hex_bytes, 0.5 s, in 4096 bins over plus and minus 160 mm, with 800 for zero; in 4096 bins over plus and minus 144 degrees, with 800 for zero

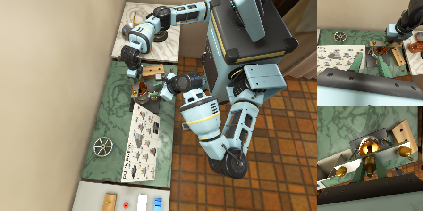R -137 758 488, 0 100 0, 22 0 97, 29. L -21 604 320, -62 75 23, 35 0 94, 42. Base. Camera 1801, 0 93 37, 100 0 0

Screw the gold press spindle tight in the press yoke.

8008007F58008008119888008008008008008009E7800800800
